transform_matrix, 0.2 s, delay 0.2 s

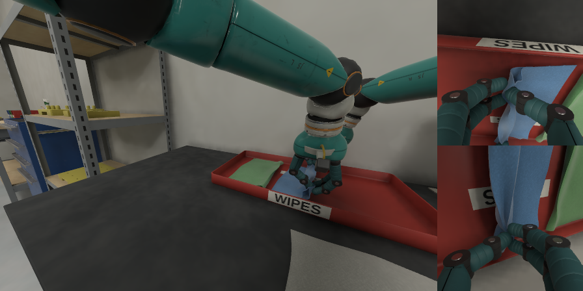R 701 -275 51, 32 24 -92, 42 83 36, 0, tips 0 -7 143, 12 5 146, -12 4 145. L 537 -187 48, 27 -14 -95, 42 91 -2, 0, tips 0 3 141, 12 -11 145, -12 -11 145. Base. Head 5 15. Camera 201 8 234, 96 8 -26, 9 -100 0
right matrix: -0.850 0.416 0.322 0.701 0.498 0.834 0.237 -0.275 -0.170 0.362 -0.917 0.051; gripper: 0.000; thumb: 0.000 -0.007 0.143; index: 0.012 0.005 0.146; middle: -0.012 0.004 0.145
left matrix: -0.865 0.425 0.268 0.537 0.400 0.905 -0.144 -0.187 -0.304 -0.017 -0.953 0.048; gripper: 0.000; thumb: 0.000 0.003 0.141; index: 0.012 -0.011 0.145; middle: -0.012 -0.011 0.145
base: 0.000 0.000 0.000
head: 0.088 0.262

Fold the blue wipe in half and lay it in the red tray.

right matrix: -0.852 0.419 0.315 0.695 0.498 0.835 0.236 -0.289 -0.164 0.357 -0.919 0.037; thumb: 0.000 0.009 0.134; index: 0.012 -0.010 0.138; middle: -0.012 -0.010 0.138
left matrix: -0.860 0.425 0.282 0.531 0.400 0.905 -0.142 -0.202 -0.316 -0.010 -0.949 0.034; thumb: 0.000 -0.011 0.133; index: 0.012 0.002 0.139; middle: -0.012 0.002 0.139
